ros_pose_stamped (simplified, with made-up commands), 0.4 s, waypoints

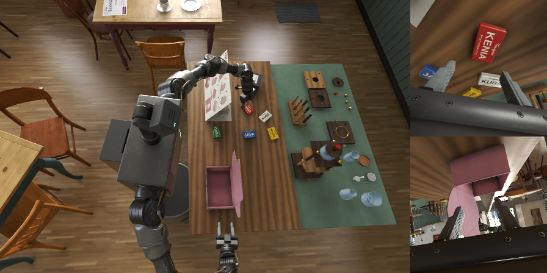R 410 -261 951, -7 85 -52, -100 -9 0, 56. L 519 555 875, 27 -20 -94, 68 73 4, 82. Base. Camera 249 -296 2249, -1 38 -92, 99 12 4
right_pose: {position: {x: 0.4103, y: -0.2606, z: 0.9510}, orientation: {x: -0.642, y: 0.587, z: 0.363, w: 0.333}}
right_gripper: {position: 0.0562}
left_pose: {position: {x: 0.5195, y: 0.5552, z: 0.8751}, orientation: {x: 0.362, y: 0.916, z: -0.042, w: 0.167}}
left_gripper: {position: 0.0822}
base: {forward: 0.0000, left: 0.0000, turn_left: 0.000}

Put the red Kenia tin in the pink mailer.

right_pose: {position: {x: 0.4179, y: -0.2657, z: 0.9550}, orientation: {x: -0.658, y: 0.563, z: 0.379, w: 0.327}}
left_pose: {position: {x: 0.5169, y: 0.5751, z: 0.8624}, orientation: {x: 0.371, y: 0.919, z: -0.050, w: 0.120}}
